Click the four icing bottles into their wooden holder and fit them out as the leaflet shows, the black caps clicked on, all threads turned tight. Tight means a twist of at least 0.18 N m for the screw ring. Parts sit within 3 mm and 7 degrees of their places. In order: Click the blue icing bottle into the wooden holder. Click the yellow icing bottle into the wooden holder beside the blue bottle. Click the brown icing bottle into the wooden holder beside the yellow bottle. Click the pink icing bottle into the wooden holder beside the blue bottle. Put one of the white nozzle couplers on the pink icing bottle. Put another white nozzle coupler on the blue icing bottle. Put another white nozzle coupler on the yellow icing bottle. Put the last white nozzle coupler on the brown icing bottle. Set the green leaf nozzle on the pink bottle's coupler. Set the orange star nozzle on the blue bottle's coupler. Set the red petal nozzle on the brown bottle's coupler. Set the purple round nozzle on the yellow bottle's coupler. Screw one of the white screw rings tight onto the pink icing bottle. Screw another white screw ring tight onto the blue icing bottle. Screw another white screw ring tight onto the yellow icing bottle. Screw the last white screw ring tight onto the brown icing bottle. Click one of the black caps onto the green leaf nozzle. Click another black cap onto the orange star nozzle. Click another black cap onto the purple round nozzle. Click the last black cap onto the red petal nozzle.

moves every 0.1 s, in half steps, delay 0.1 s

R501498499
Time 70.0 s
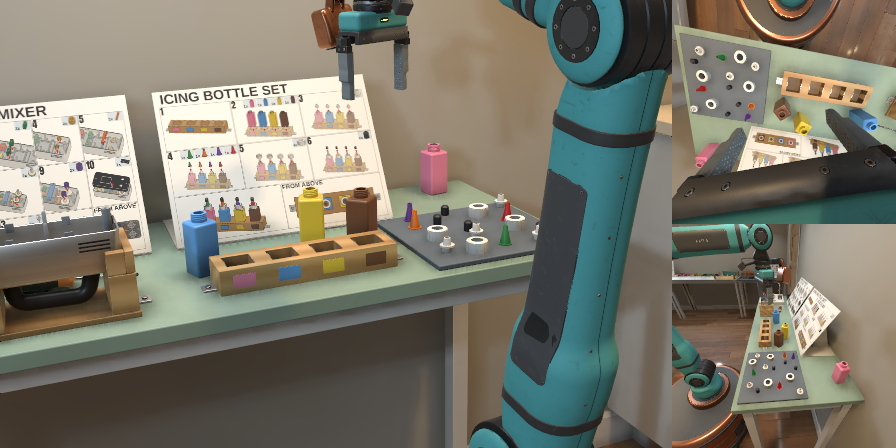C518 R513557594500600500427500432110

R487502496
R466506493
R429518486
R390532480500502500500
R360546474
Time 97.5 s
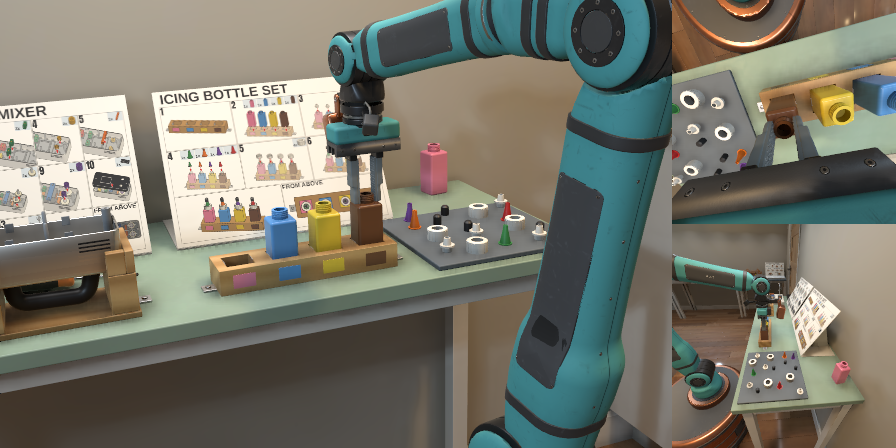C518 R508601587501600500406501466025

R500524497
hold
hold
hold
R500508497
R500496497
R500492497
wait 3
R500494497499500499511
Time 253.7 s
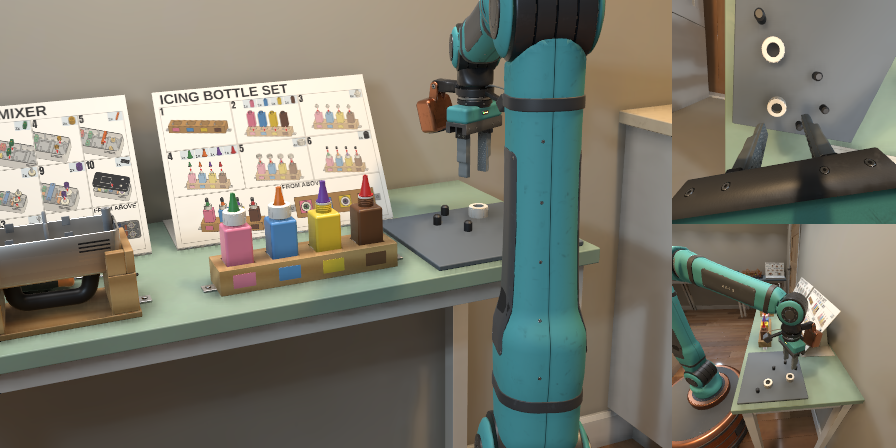C518 R561605638500600500431500428048

R504532501
R501524499
R500518497
R500512497
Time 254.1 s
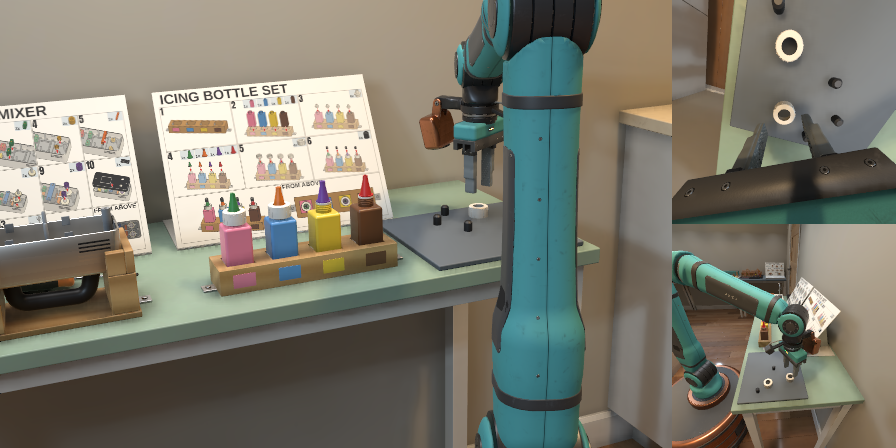C518 R563612639500600500436500423048

hold
hold
hold
hold
hold
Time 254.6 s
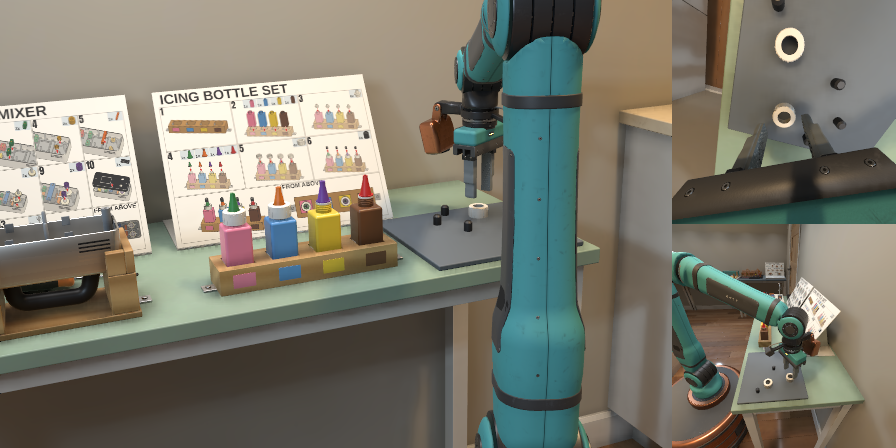C518 R563614639500600500436500423048

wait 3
R499512499
R499528499
R499542499
R500544497
R500538497
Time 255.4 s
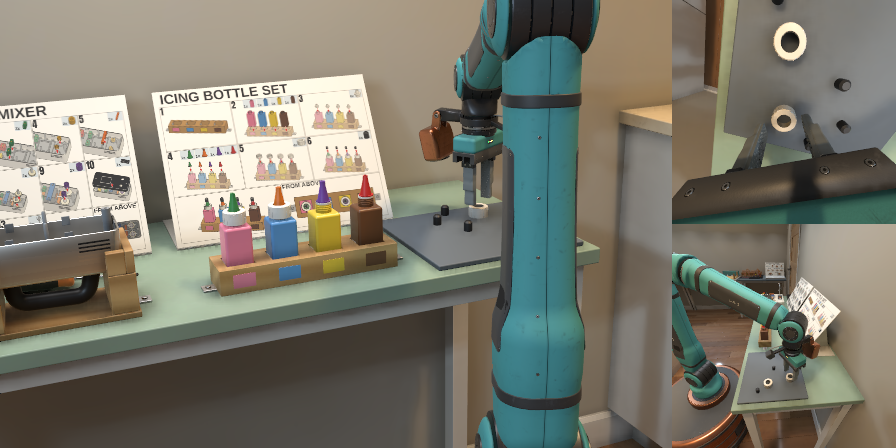C518 R563619639500600500436500423048

R500528497
R500518497
hold
hold
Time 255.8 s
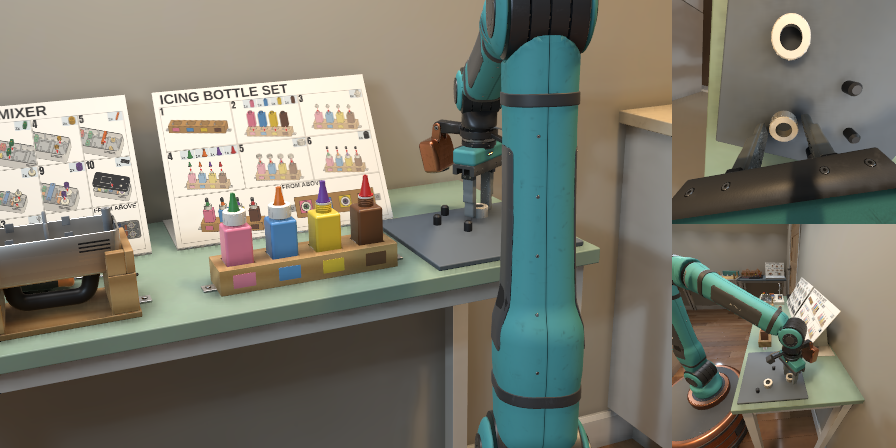C518 R563623639500600500436500423048

R500498497500500500460
R500496497500500500460
R500496497500500500460
R500496497500500500490
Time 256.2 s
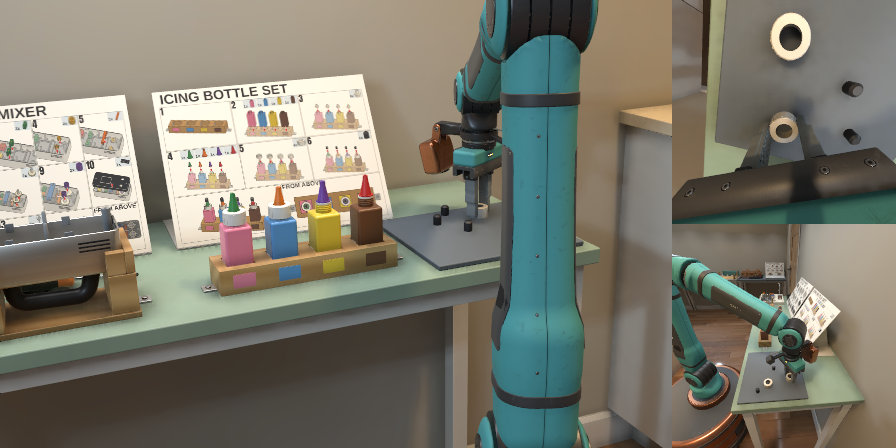C518 R563623639500600500436500423034

R500496497500500500490
R501498499500500500490
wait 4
R493476493500496500500
R484454485500488500500
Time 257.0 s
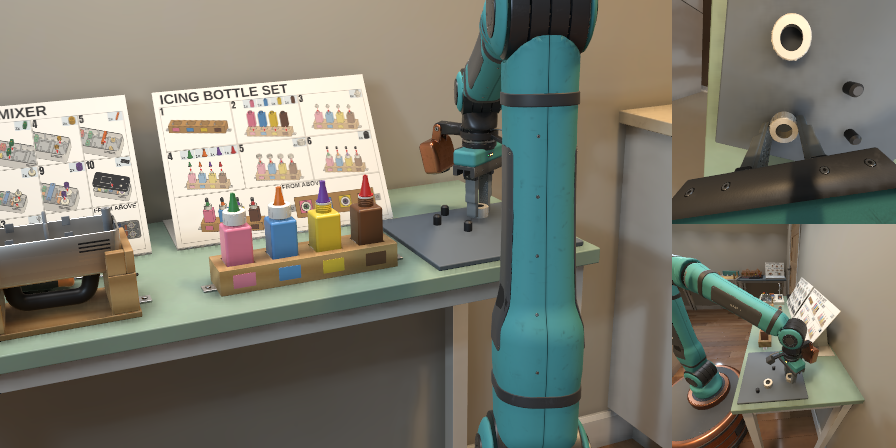C518 R563623639500600500436500423034

R458428463501464501500
R431414442501438501500
R405408420500408500500
R390408409500388500500
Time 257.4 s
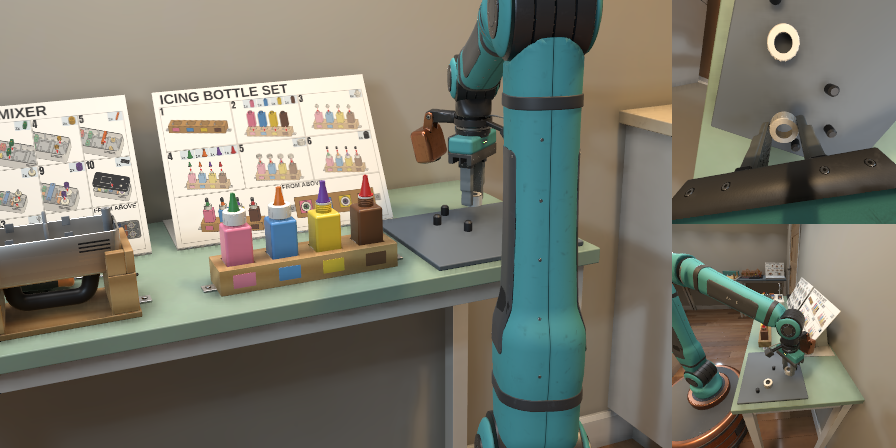C518 R556613633500600501454501411034

R382414401499376501500
R379418398499372501500
R377422397497372500500
R374426397497372500500
